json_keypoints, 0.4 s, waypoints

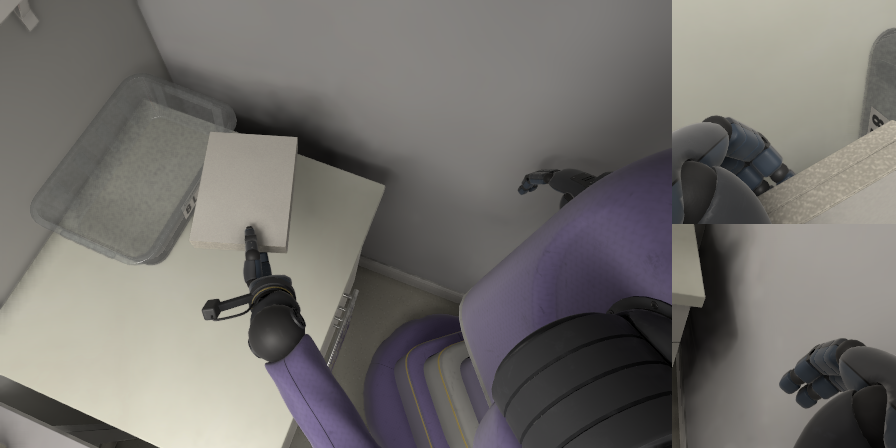R 285 -42 1056, -12 8 -99, 99 12 -11, 83, tips 17 -11 104, 26 92 107, 7 92 107. L 350 465 1091, 100 -5 -5, 5 -1 100, 28, tips 17 -18 106, 26 -61 106, 7 -62 106. Camera 72 423 1793, 36 -13 -92, -28 -96 2
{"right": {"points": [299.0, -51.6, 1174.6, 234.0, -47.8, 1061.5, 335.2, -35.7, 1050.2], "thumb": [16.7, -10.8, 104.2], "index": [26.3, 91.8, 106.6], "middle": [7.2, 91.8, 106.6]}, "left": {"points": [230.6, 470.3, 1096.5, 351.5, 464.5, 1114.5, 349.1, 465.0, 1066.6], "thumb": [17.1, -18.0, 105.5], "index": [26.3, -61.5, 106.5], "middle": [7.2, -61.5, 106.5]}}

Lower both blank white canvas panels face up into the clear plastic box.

{"right": {"points": [298.9, -51.0, 1082.4, 233.8, -47.3, 969.4, 335.0, -35.2, 958.0]}, "left": {"points": [231.3, 470.9, 1098.5, 351.8, 465.1, 1110.0, 350.4, 465.5, 1076.6], "thumb": [19.1, -45.0, 96.5], "index": [26.3, -43.3, 100.2], "middle": [7.2, -51.3, 104.2]}}
